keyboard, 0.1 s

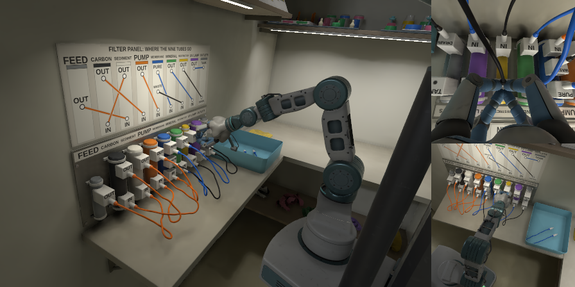R -34 417 1011, -73 55 40, -68 -57 -46, 6, tips 0 -16 153, 14 0 154, 0 9 151, -7 0 150. Base. Camera 1472, 3 40 92, 100 -8 0

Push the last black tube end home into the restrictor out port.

> i1 j3 x6
